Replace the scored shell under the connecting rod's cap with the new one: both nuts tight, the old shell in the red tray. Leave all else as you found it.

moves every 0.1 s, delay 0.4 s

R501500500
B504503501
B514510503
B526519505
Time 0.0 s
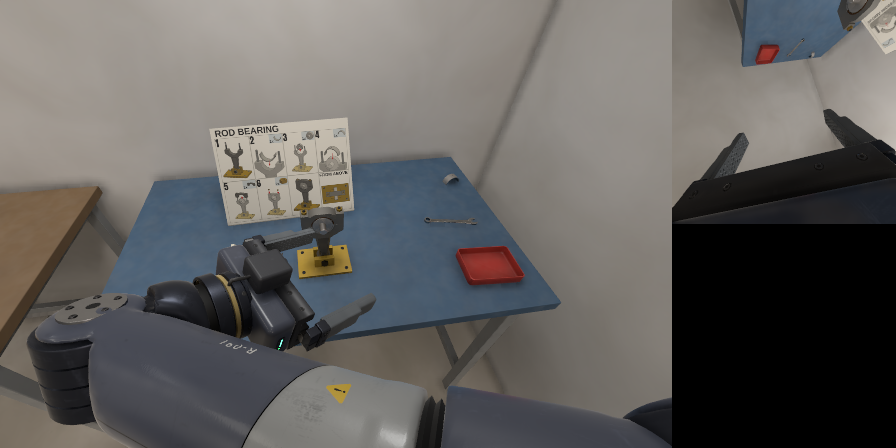C545 R502575306573534559439495579110e534529244 E529545

R502500503 B536527507
B542532508
B543532508
B537528507
B528521505
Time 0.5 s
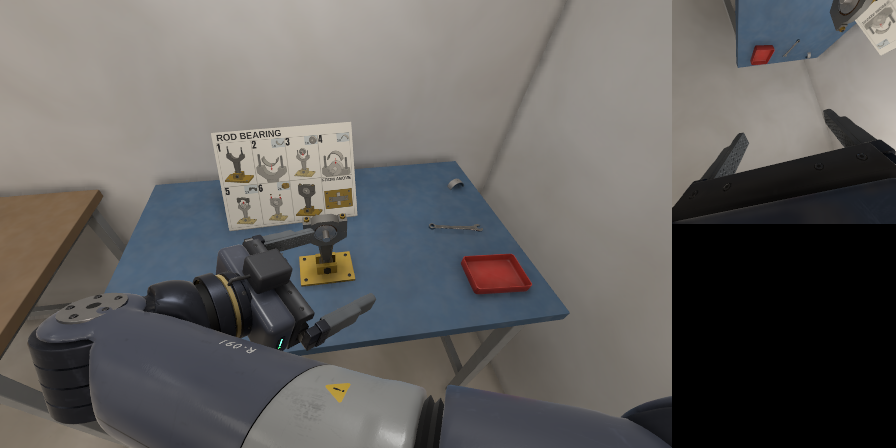C545 R501577311573534559439495579110e533531246 E529545

R501499497 B516512503
hold
hold
hold
hold
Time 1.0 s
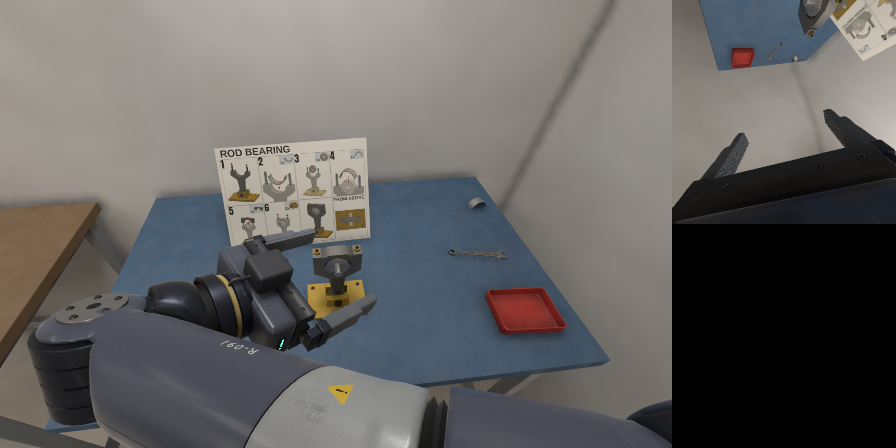C545 R505573305574534559439495579110e537527241 E529545

hold
hold
hold
E491500
E468500
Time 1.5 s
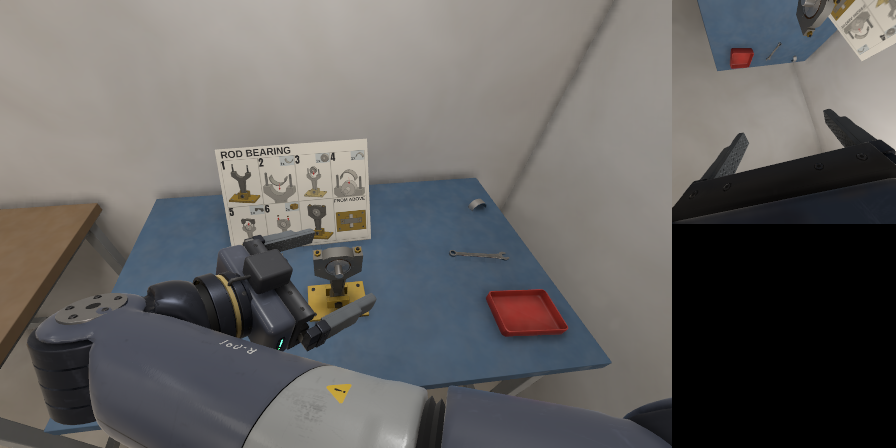C545 R505573305574534559439495579110e537527242 E529545

E437500
E413500
E409500
E428500
hold
hold
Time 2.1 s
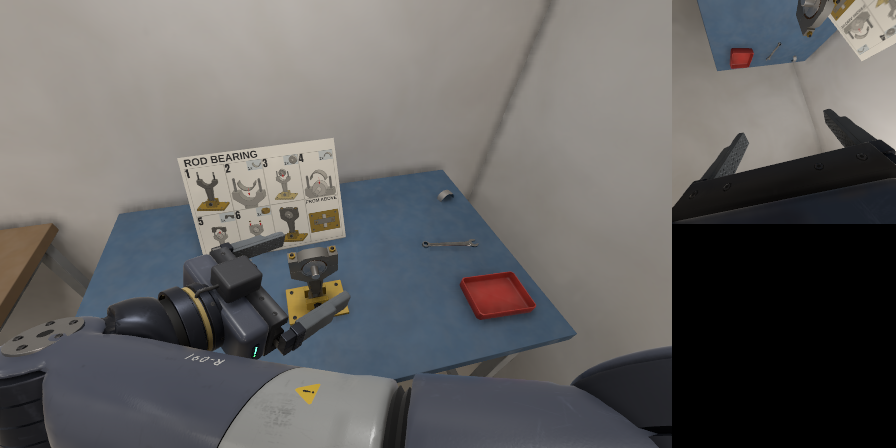C545 R491575304567534566431495572110e529529245 E520545

hold
hold
hold
hold
hold
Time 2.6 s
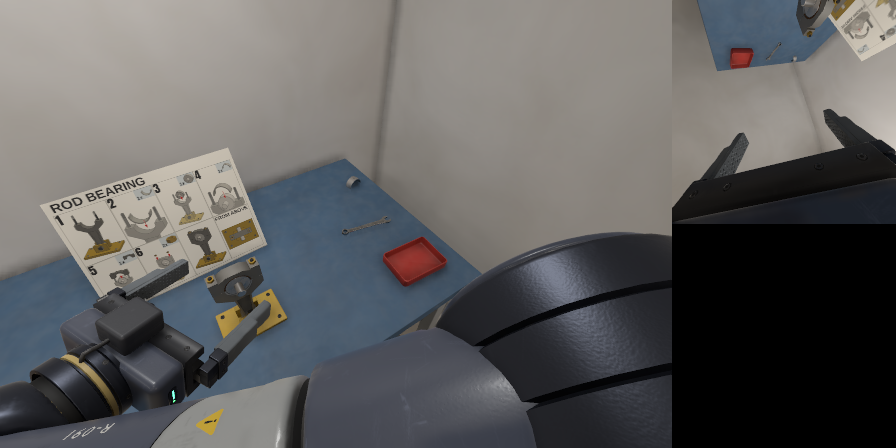C545 R472575298540534585410495544110e528529256 E503545

R497504506498501507460
R493509511496502515460
R492511511494504523460
R493511509493506528460
R494509507493508530460
R493509506492509532460
R493508505491511531460
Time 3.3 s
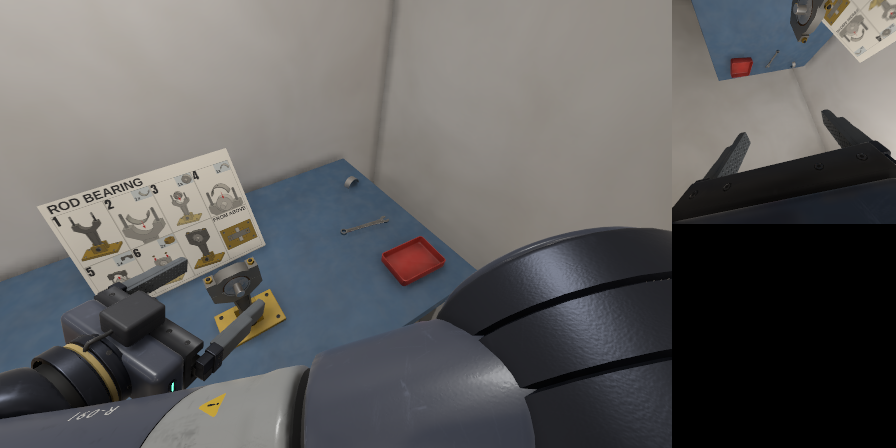C545 R470577300537540584412487545100e529529257 E502545

R494507504490512530460
R493507504489513529467
R494506504488513528500
R494506504487514527500
R494506503487515526500
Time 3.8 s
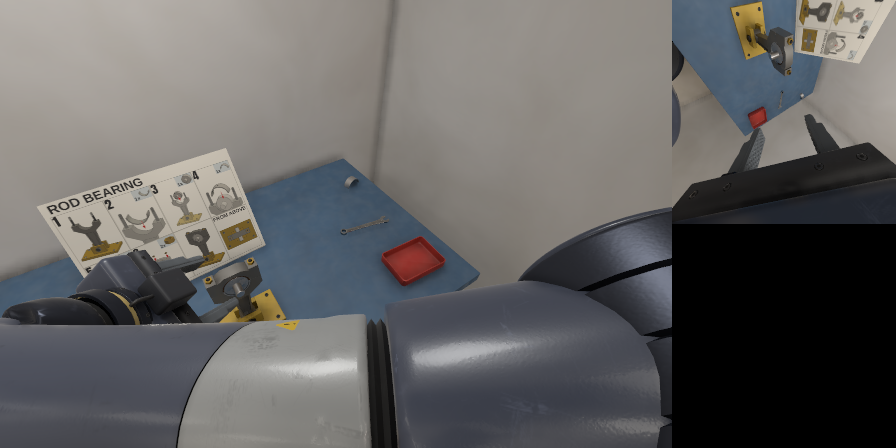C545 R465583304519567572438451562055e537528258 E502545

R493506503485516526500
R493506504484518525500
R492506505482520524500
R492506505481522524500
R492506506480526523500
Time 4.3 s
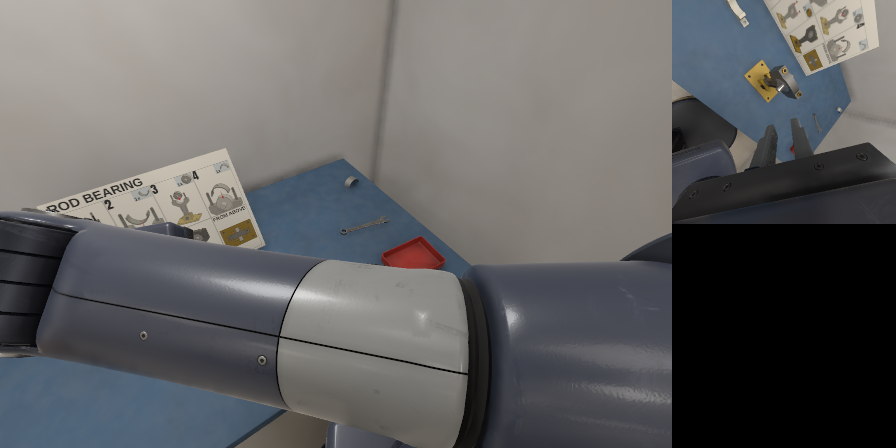C545 R461586306495585552486448584022e546528257 E502545

R491507507479530522500
R491508509480534518500
R493508510483536513500
R493508511485537510500
R493508512485538509500
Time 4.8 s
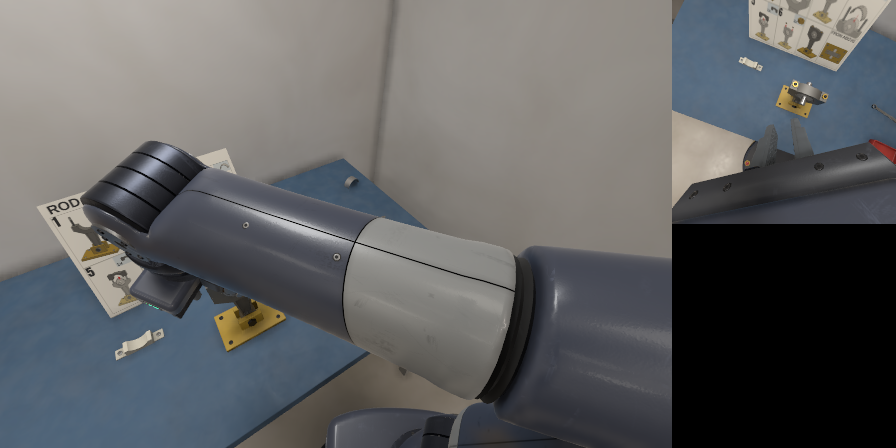C545 R456590308470591529539484591022e549528255 E502545

R494508512485538509500
R494508511485537507500
R494508510484538505500
R495509510484538502500
R496510510483539500500
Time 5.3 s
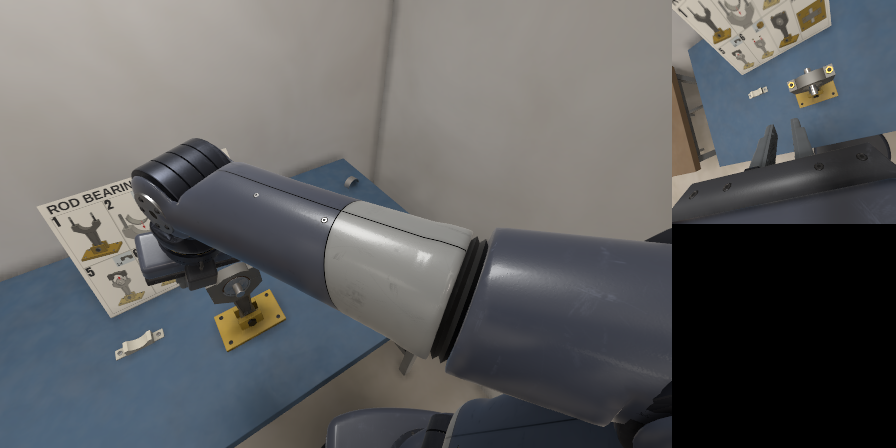C545 R451594314463590522586525544022e544528258 E502545

R496510510484539499500
R496509510485540497500
R496509509486539495500
R496509509487539494500
R497510509488540494500
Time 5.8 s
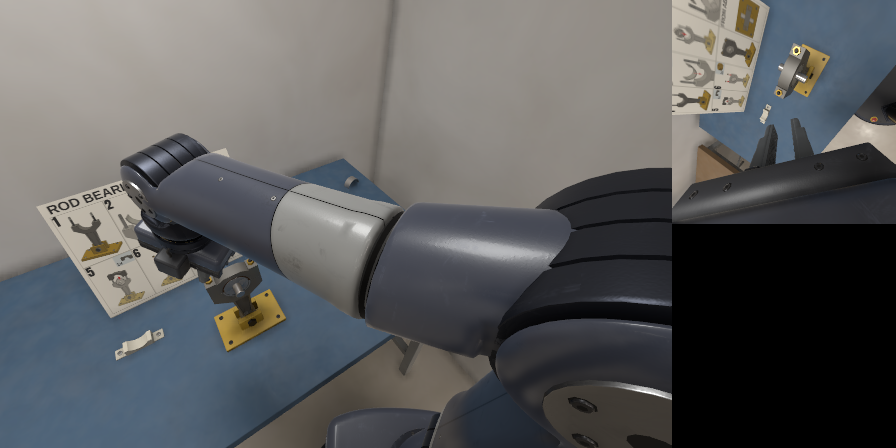C545 R448599320471594518589533469022e534529264 E502545

R496511510490540493500
R495513511492536493500
R494515512495525494500
R494514511498513497500
R496511507499505499500
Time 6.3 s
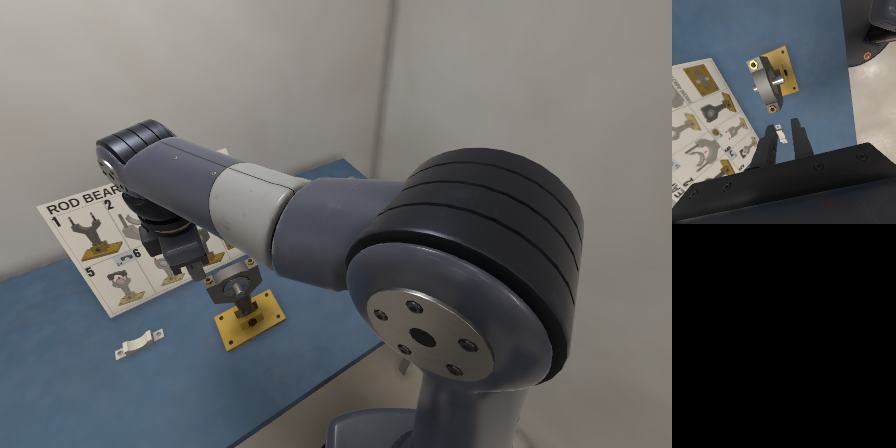C545 R445605325490599507543510411022e520533274 E502545

R498507504
R499504502
hold
R501501499
hold
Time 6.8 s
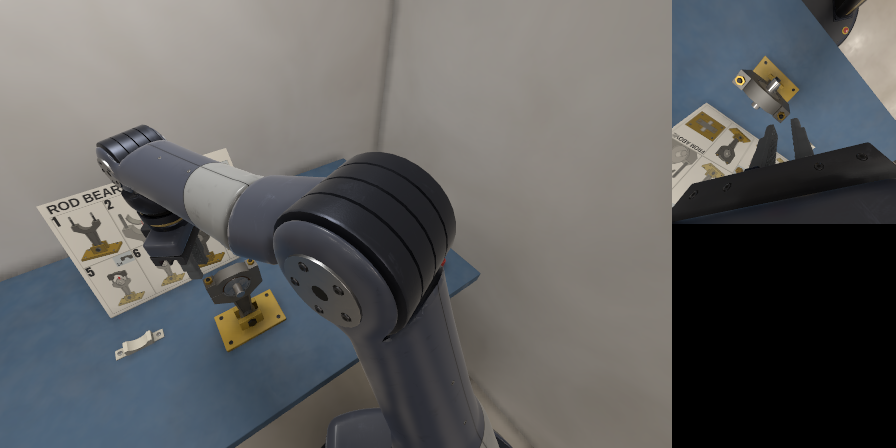C545 R442612330500600500506500400022e510539282 E502545

hold
hold
hold
hold
R502499499
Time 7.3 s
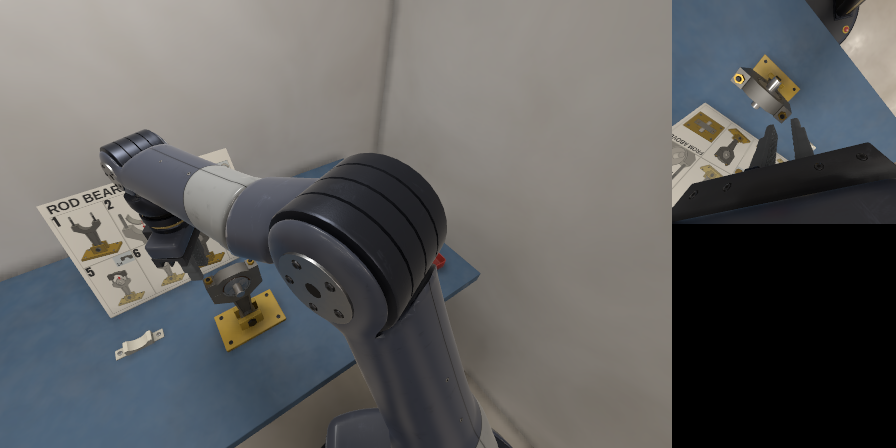C545 R441614331500600500506500400022e509539283 E502545

hold
R502499500
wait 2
R503507500
R504515501
R504517502
R502515501
R501511499
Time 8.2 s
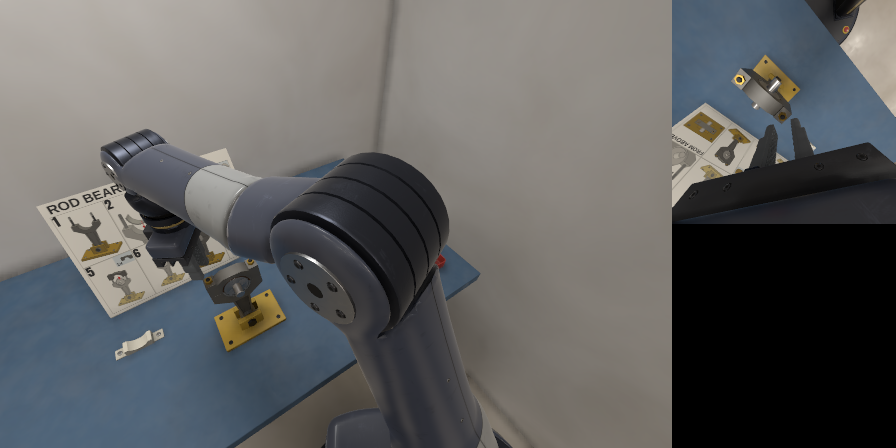C545 R442614331500600500506500400022e509539283 E502545

R501506499
hold
hold
R501499499501500500484
R501500499
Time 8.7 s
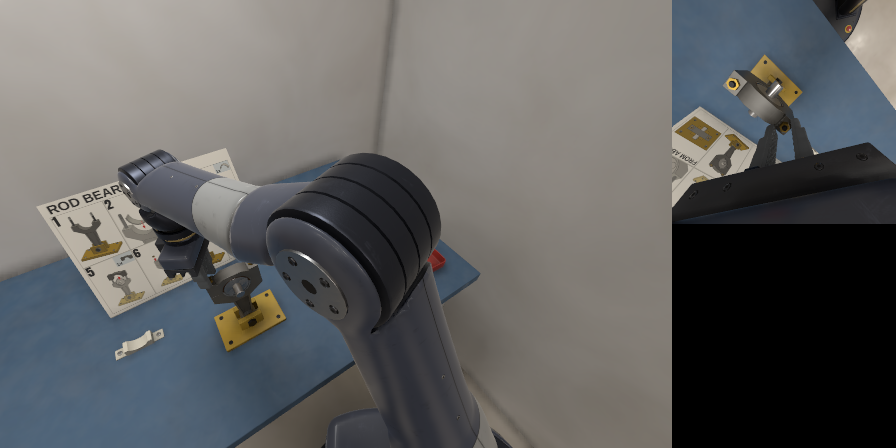C545 R443622331500600500506500400022e508540284 E502545

hold
hold
hold
hold
R501500500500493500500
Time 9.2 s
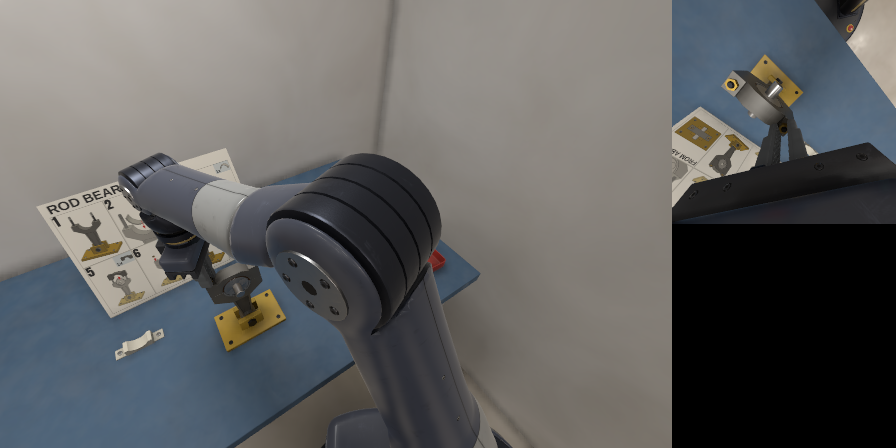C545 R443622331500600501506501400013e508540284 E502545

R501500500499482500500
R501500500499466500500
R501500500499453500500
R501500500500447500500
R501499500500446501500
R501499500499446501500
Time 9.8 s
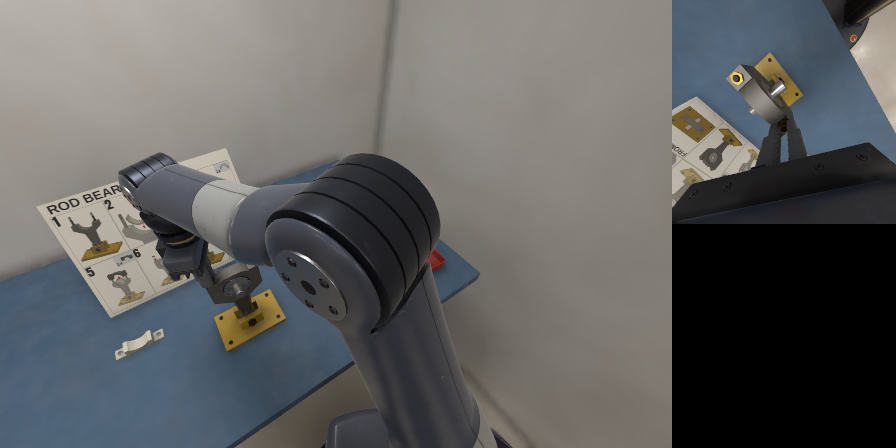C545 R443622331500600500525500403012e508540284 E502545

R501499500499446500500
R501499500500446500500
R502499499500445500500
R502499499499445500500
R502500499499446500500
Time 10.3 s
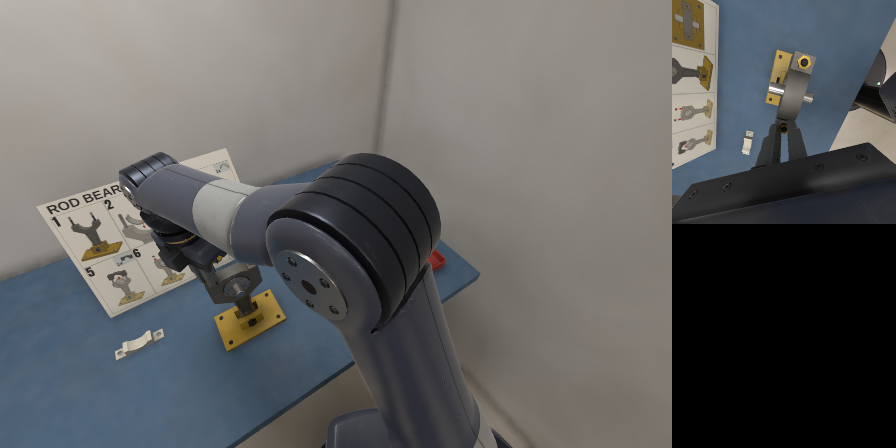C545 R442622331500600500594500467012e508540284 E502545

R502500499499446500500
R502499500500445500500
R502499500500446500500
R502499500500445500500
R503499500499445500500
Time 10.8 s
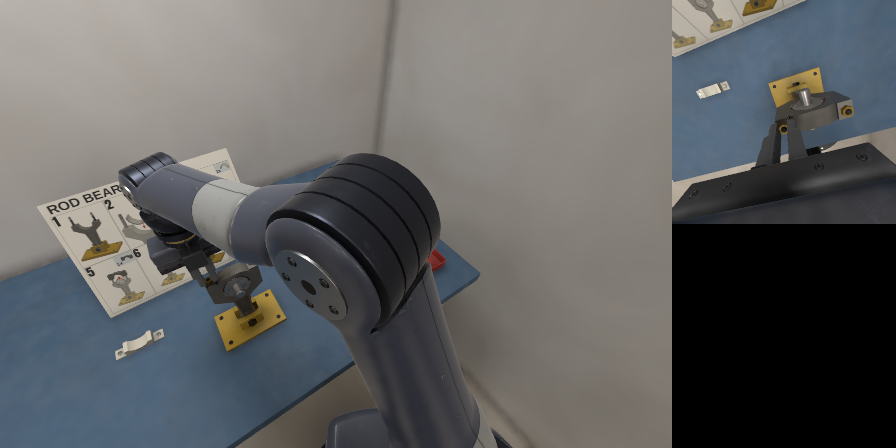C545 R442622331500600500578500563012e508540284 E502545

R503499500499446500500
R503499500500446500500
R503499500500446500500
R503499501500445500500
R502500501500445500500
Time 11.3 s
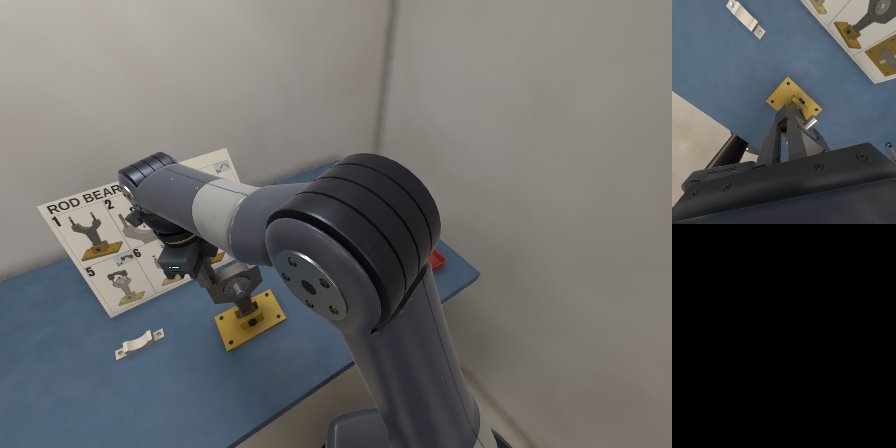C545 R442622331500600500487500599012e509540284 E502545

R502500501500445500500
R502500501500446500500
R502500501500445500500
R502500501500447500500
R502500501500457500500
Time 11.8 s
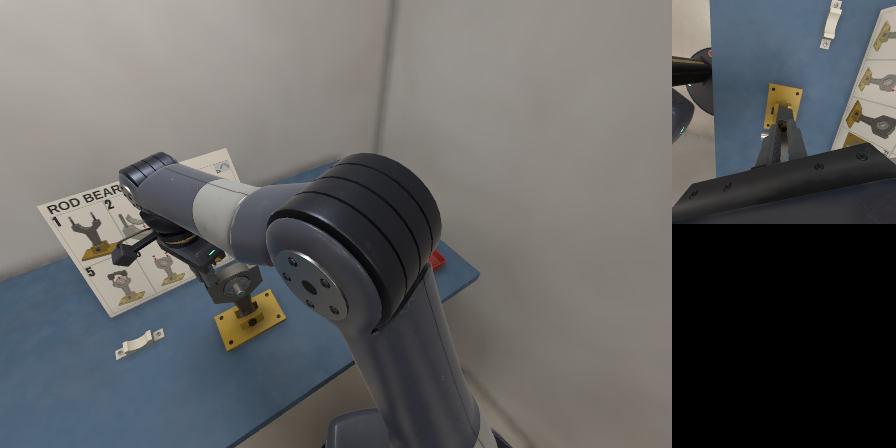C545 R442622331499600500409500541012e509540284 E502545

R502500501500469500510
R501500501500483500509
hold
R501499500
R501499499500502500500
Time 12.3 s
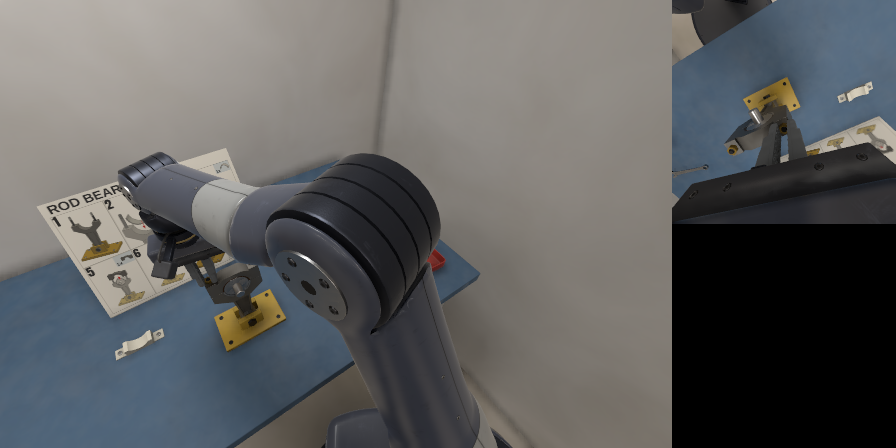C545 R443622331500600500411500454012e508540284 E502545

R501499499500513500500
R501499500500527500500
R501499500501540500500
R501500500501548500500
R501500499501553500500
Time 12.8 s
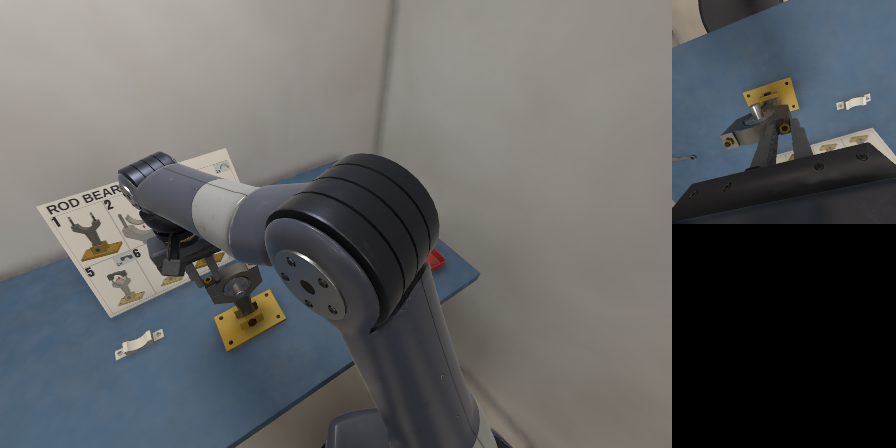C545 R442622331500600500415500448021e508540284 E502545

R502499499500554500500
R501499499500553500500
R501499500500553500500
R501499500501553500500
R501499500501553499500
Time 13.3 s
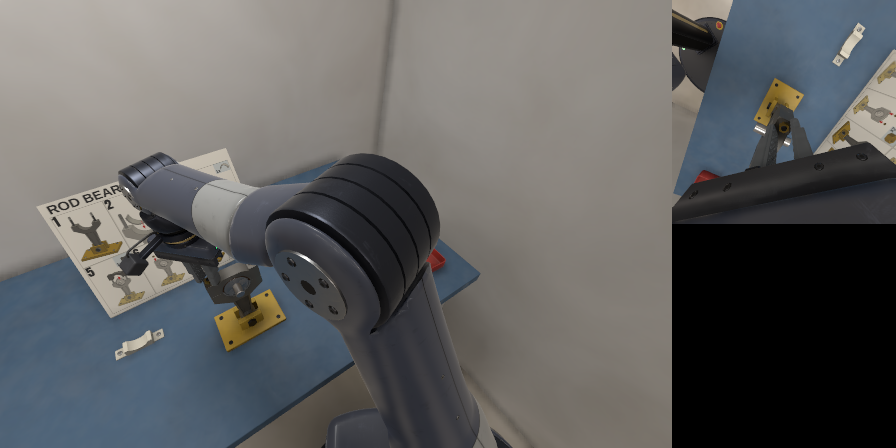C545 R443622331500600500404500527021e508540284 E502545

R501499499500554500500
R501500499500553500500
R502499500500554500500
R501499500501552500500
R501499500501553500500
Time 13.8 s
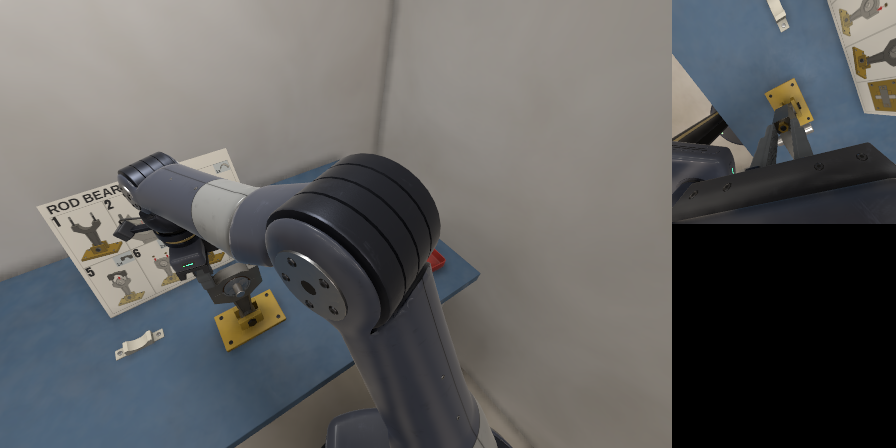C545 R442622332500600500470500596021e508540284 E502545

R501500499500553500500
R501500499500553500500
R501499500500553500500
R501499500500553500500
R501499500500553500500
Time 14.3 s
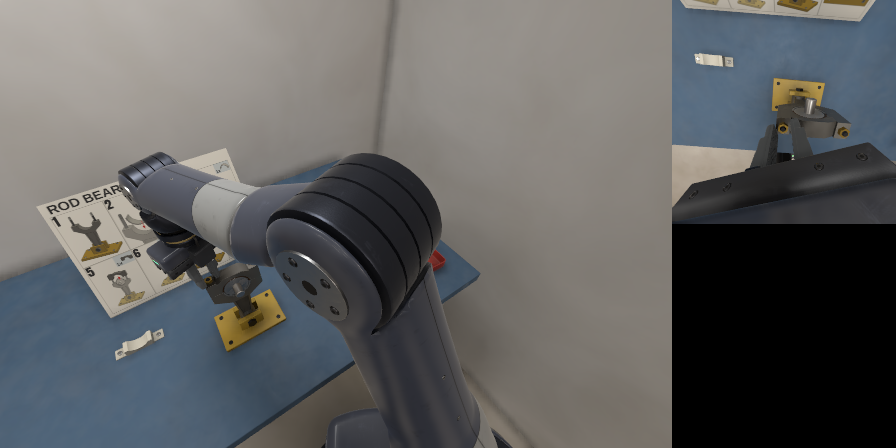C545 R443622331500600500564500576021e508540284 E502545

R501500499501553500500
R501499499501553499500
R501499499500554500500
R501499500500554500500
R501500500501552500500
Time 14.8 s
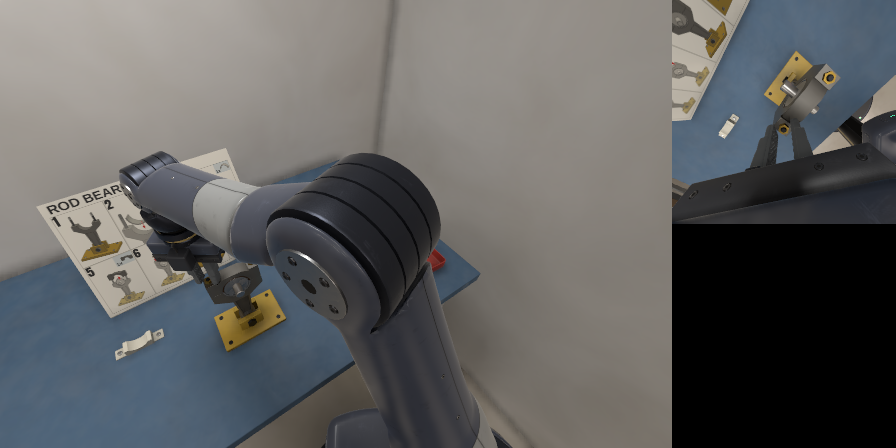C545 R443622332500600500599500488021e508540284 E502545

R501500500501551500500
R501499499500543500500
R501499499500530500488
R501499500500517500500
R501499500500507500500
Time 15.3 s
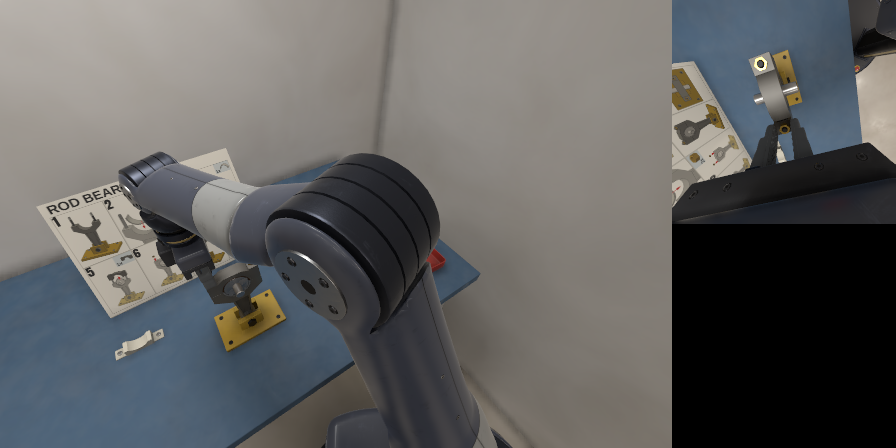C545 R442622331500600500544500410021e508540284 E502545

R501499500501502500500
hold
R501499500500500500496
hold
hold
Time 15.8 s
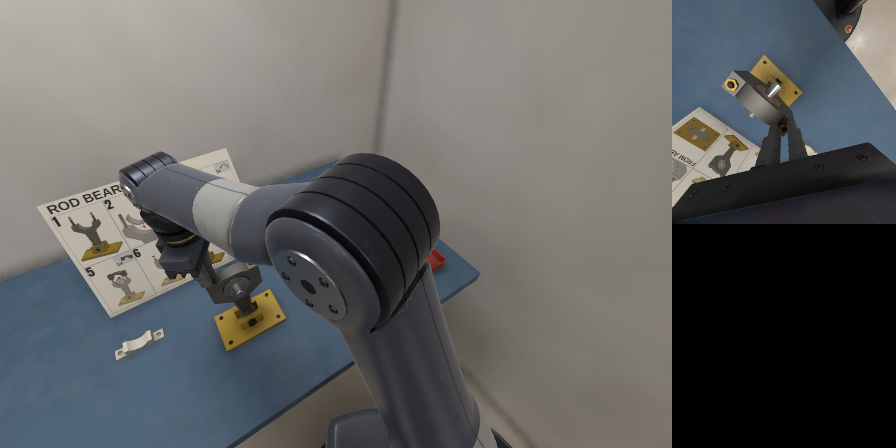C545 R443622331500600500506500400012e508540284 E502545

hold
R501499500500487500500
R501499500500472500500
R501499500500459501500
R501499500500451501500
R501499500500447500500
R501499500499447500500
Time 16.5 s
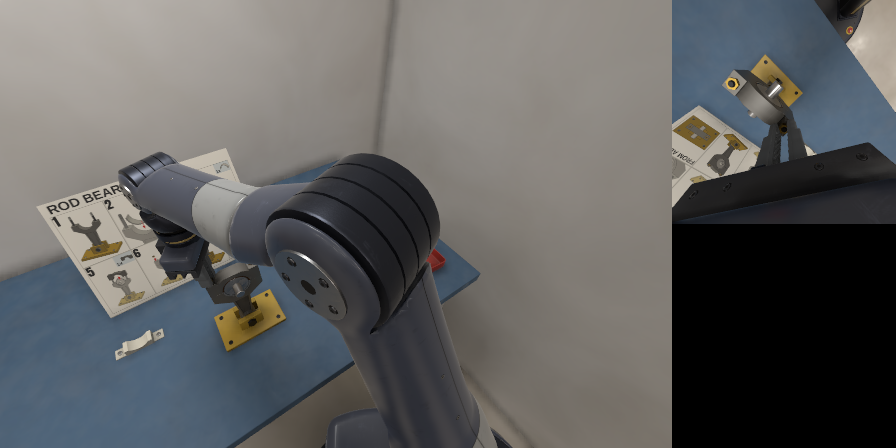C545 R443622331500600500513500401012e508540284 E502545

R501499500499447500500
R501499500499447500500
R501499500500447500500
R502499499500446501500
R502499499499447501500
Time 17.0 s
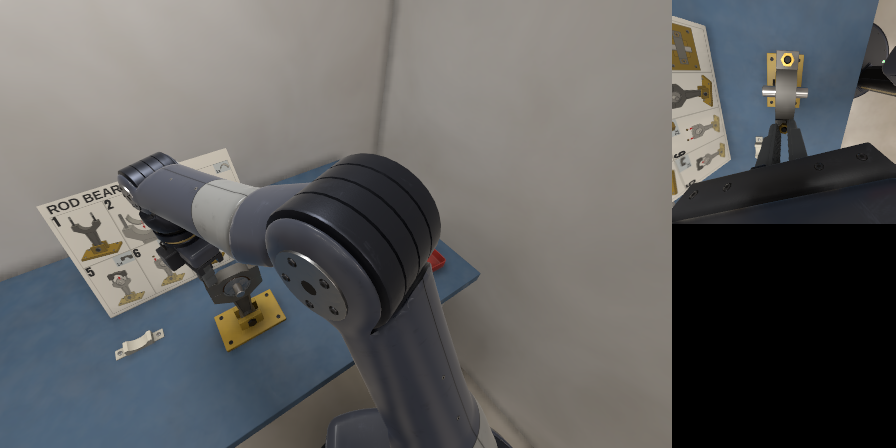C545 R443622331500600500585500447012e508540284 E502545

R502499499499446500500
R502499499500447500500
R502499500500447500500
R502499500500446500500
R502499500500446499500
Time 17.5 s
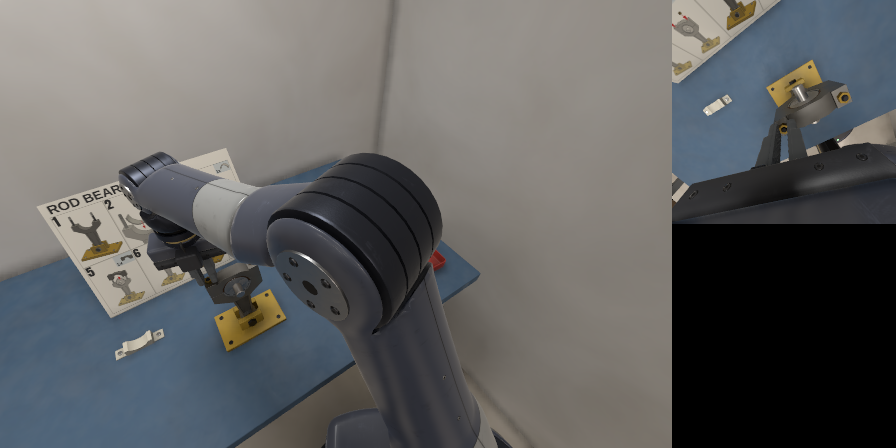C545 R442622331499600500590501543012e509540284 E502545

R503499500500447500500
R503499500500446500500
R503499500500447500500
R503499500500447499500
R502499501500447499500
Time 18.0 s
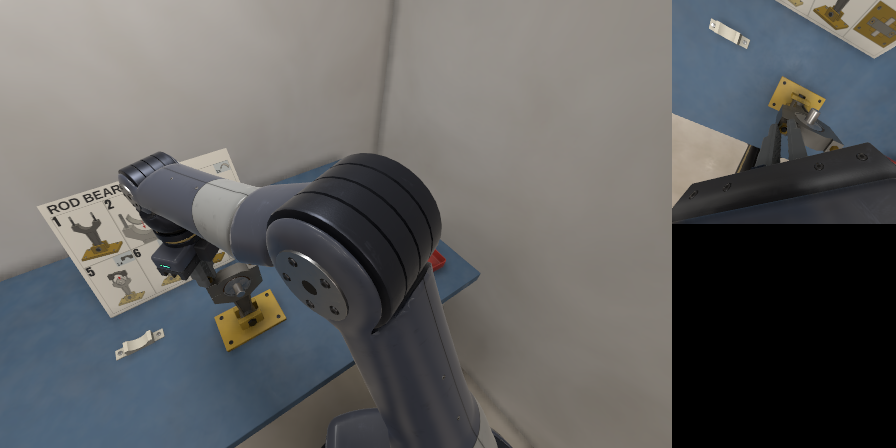C545 R442622331500600500513500599012e508540284 E502545

R502499501500446500500
R502499501500447500500
R502499501500447500500
R502499501500448500500
R502499501500449500500
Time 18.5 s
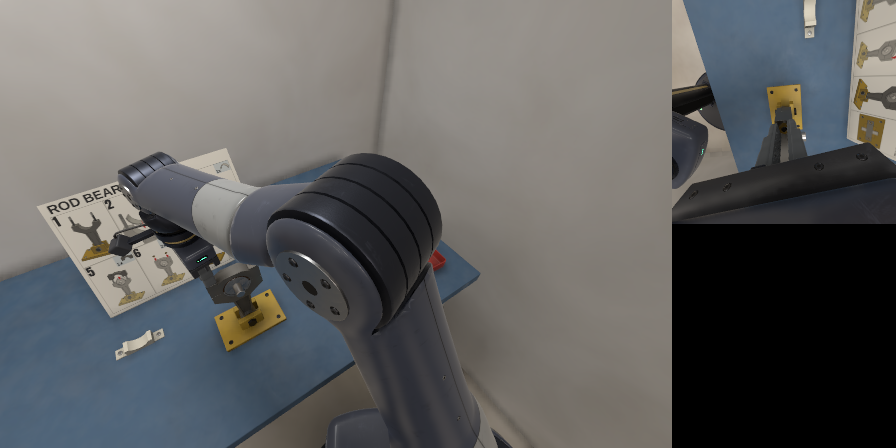C545 R442622331500600500423500564012e509540284 E502545

R502499501500457500500
R502499501500470500510
R501499501500484500509
hold
hold
